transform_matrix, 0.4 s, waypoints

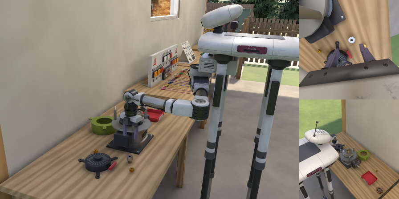R 534 347 166, 1 1 -100, -97 22 -1, 62. Base. Camera -17 1576 850, 32 -89 -33, -94 -35 3
matrix: -0.222 -0.975 0.009 0.534 -0.975 0.222 0.009 0.347 -0.011 -0.007 -1.000 0.166; gripper: 0.062
base: 0.000 0.000 0.000

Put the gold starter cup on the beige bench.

matrix: -0.127 -0.992 0.000 0.571 -0.992 0.127 0.005 0.259 -0.005 0.001 -1.000 0.270; gripper: 0.072
